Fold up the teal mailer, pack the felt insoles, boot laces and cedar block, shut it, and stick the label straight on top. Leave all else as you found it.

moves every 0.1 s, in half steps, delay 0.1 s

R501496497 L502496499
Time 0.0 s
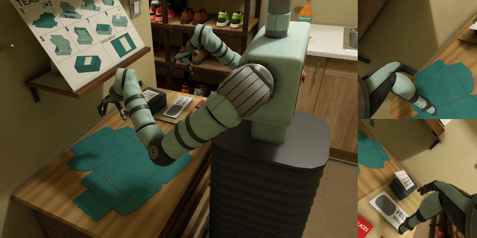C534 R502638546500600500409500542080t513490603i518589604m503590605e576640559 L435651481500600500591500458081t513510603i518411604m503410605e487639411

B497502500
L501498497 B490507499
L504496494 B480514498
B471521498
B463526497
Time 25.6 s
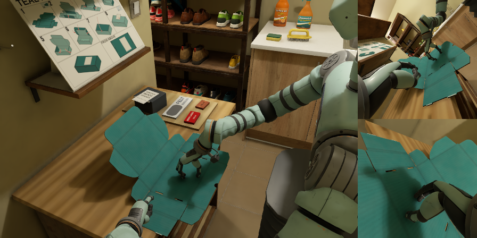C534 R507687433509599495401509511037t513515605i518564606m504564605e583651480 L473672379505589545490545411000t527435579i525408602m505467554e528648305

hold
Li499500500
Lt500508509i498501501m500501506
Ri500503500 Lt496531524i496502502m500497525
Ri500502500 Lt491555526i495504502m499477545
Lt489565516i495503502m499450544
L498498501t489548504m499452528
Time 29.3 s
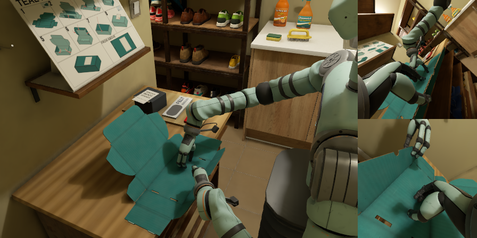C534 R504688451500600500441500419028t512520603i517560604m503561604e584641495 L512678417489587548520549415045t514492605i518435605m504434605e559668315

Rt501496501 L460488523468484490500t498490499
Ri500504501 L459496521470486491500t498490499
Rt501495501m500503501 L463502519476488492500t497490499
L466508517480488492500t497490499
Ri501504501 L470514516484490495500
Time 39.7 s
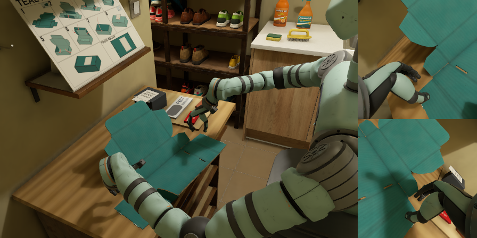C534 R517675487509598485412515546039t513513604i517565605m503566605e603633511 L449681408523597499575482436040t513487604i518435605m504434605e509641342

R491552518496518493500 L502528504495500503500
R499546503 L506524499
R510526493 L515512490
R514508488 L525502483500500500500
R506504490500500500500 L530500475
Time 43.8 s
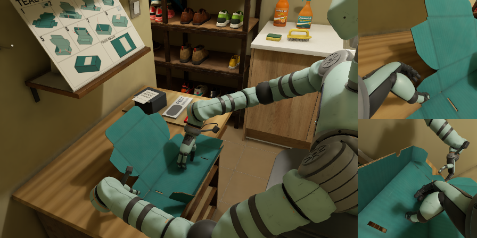C534 R505688450500600500440500420039t513514604i518565605m504565605e585640496 L458682412556571543578472445040t513487605i518435605m504434606e514647341

Rt500499501m500503501 L566478484517500529500e576558447
L561480500521502536500
Ri500503501 L559486519520502539500
Rm500504501 L551492532516500530500
L539496541507500514500i501502500
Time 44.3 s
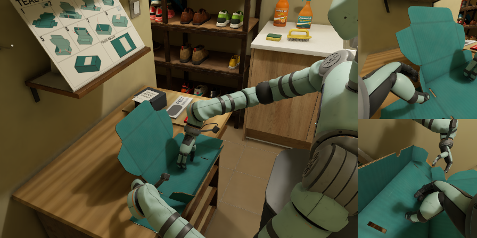C534 R505688450500600501440501420039t513513605i518565605m504565605e584640496 L475678411534577554582504443040t513487605i517433605m504434606e534662329

Ri500503500 L526504545502502504500i501502500
Rt501498500 L513508543
L505508531
hold
Rt501498500m499503501
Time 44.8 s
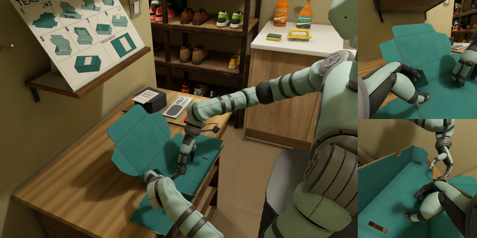C534 R505688450500600500441500420039t513514605i518565605m504566605e584640495 L481679422529577557581511443039t513487605i518436605m504434606e539666334

L500498500i500499500
hold
R500498500t501498500i500503501
Li499499500
Rt500499500m500502501
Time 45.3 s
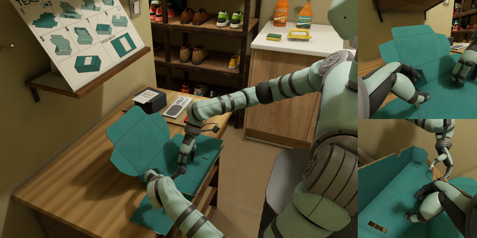C534 R505688450500600500441500419042t513512605i518568606m503567606e584640496 L481679422530577557581511443039t513487605i518435605m504434606e539666335

Rt500501500i500499500m500501501
Rm500500501 Li500499500
R502496499500500500500i500498499m500499500 Li500499500
hold
hold
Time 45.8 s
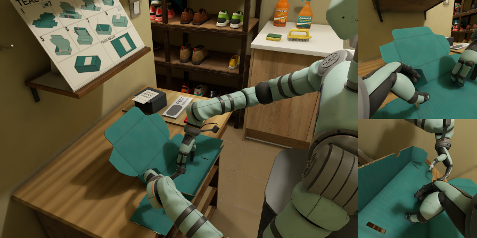C534 R504687450500600500441500419041t513513605i518566605m503567606e585640496 L481679422530577557581511443040t513487605i517435605m504434606e539666335

hold
Rt499498500i500502500m500501499 L494476458
L484456418501500502500i501499500
L485456406505506509500
Rt500499500 L490466406507514519500i501500500e507488435
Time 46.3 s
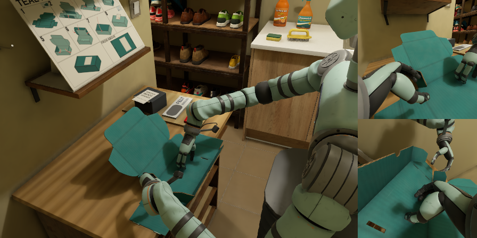C534 R505687450500600500441500419043t513511605i518567605m503567605e584640496 L479673411528577557581513443040t513487605i518434605m504434606e538664327

L498484409512528536500i500501500e526496446
R503498501 L508502410519540553500e541504456
L514514409522548565500e542506472
L517522408525550570500e531506486
L519530411526548568500e517504493
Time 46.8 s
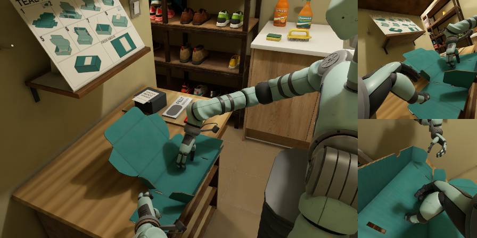C534 R505687450500600500441500420044t513511605i518567605m503567605e585640496 L478673385514576563543553427040t513487605i518435605m504434606e546664313

L516540422524542560500
L513558451524528542500
L509570482520514521500
L514560518514506509500
L518540543508502503500
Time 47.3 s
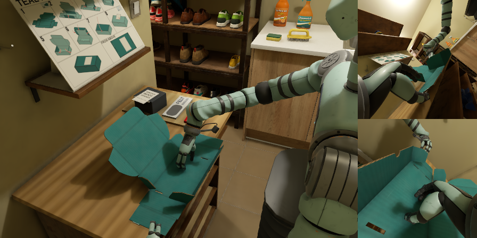C534 R504688450500600500441500420044t513511605i518567605m503567605e584640496 L481687372503563578498578437040t513487605i518435605m504434606e547665315

L518518552
L516500548
L511484530495500498500
L506472512488502499500
L504452507479504502500
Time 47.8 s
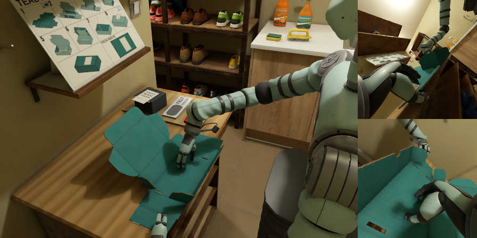C534 R505688450500600500441500420044t513511605i518567605m503567605e585640496 L484689383504563577497577437040t513487605i518435605m504434606e549668322

L503432514470508502500
L508424528458510502500
L514424540450512503500e445466472
L520428552446512505500t499500500e427458486
L526436563447512507500t499499500e414450499
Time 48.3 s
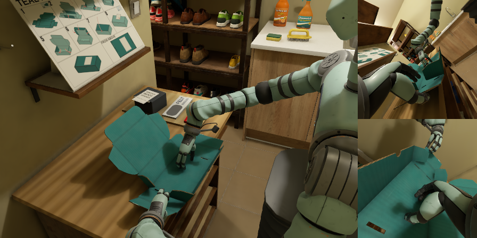C534 R504687450500600500441500420044t513511605i518567605m503567605e584640496 L486672389506588548488548413041t513488605i518435605m504434606e542662314

L533446573452512507500e409446520
Ri500501501 L536454578456512507500e409446542
L537466580464506505500t500498500e424456557
L536478578473502505500t500497500e444470565
L533490568481500503500
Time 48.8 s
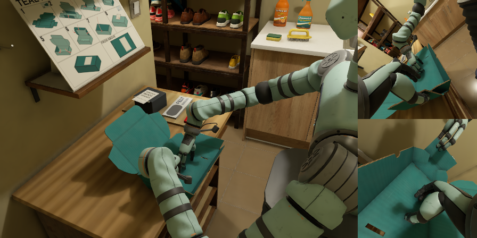C534 R504687450500600500441500420044t513511605i517567606m503567605e585640496 L495661408501600507478507403042t512489605i518435605m504434606e519648321

L529498557489500501500
Ri501501500 L521500541t500497499
L511500521
L494492488
Ri500501499 L476478458t500497500
